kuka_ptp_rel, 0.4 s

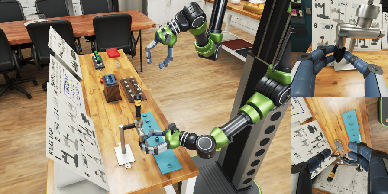R joints -39 3 135 -40 -87 -145, 474 -35 333, 37 2 -93, -91 21 -36, 35, tips 0 -27 145, 12 26 146, -12 25 146. L joints 11 -6 74 100 -60 -19, 590 178 101, 99 -14 -9, -14 -99 3, 16, tips 0 16 144, 12 -17 146, -12 -16 146. Torso joints 797. Base. Camera 738 746 735, -22 -79 -57, -96 28 -1

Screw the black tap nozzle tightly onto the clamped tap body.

R: PTP_REL {A1 -0.18, A2 -0.09, A3 0.12, A4 -0.16, A5 -0.05, A6 0.07}
L: PTP_REL {A1 -10.73, A2 -1.50, A3 1.17, A4 22.95, A5 19.03, A6 -17.39}
L: GRIP(1.2)
L: SET_middle({middle_x 0.0, middle_y 1.2, middle_z -0.9})
